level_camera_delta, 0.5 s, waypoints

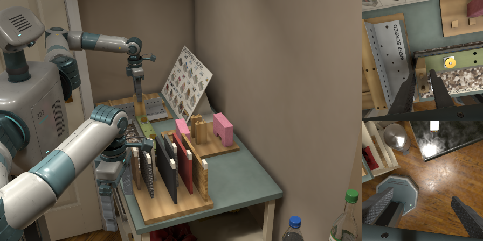R -184 766 869, 0 100 0, -19 0 -98, 128. L -239 966 1876, 0 100 0, 30 0 -95, 32. Base. Camera 1146, -2 51 86, 100 4 0

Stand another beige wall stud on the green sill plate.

R500500500500500500500 L510450500500499500503 B499500500
